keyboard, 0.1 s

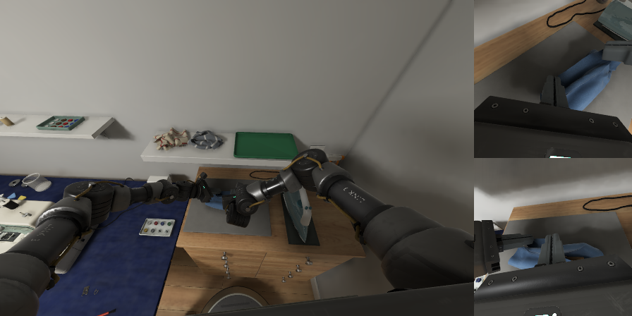R -18 669 432, -11 54 83, 99 0 13, 2. L -101 724 471, 67 63 40, 51 1 -86, 2. Base. Head -5 45. Camera 1645, 0 71 71, 100 0 0

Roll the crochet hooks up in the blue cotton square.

R> s1 q1 L> a4 r6 s3 q3 l1
